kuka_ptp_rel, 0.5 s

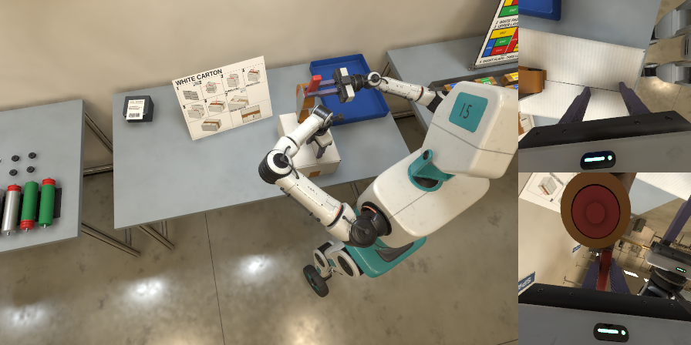R joints 67 40 -65 94 -45 25 109, 582 23 337, 34 94 -2, -92 33 -19, 22. L joints 107 25 -109 102 -75 71 -20, 434 62 137, 0 -9 -100, -100 4 0, 70. Torso joints 399. Base. Camera 25 613 1264, 35 -23 -91, -53 -85 1

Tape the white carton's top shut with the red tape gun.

R: PTP_REL {A1 -0.10, A2 0.00, A3 0.08, A4 -0.04, A5 0.05, A6 0.06, A7 -0.11}
R: GRIP(0.1)
L: PTP_REL {A1 -10.41, A2 14.53, A3 8.10, A4 -8.39, A5 11.38, A6 -2.12, A7 -34.71}
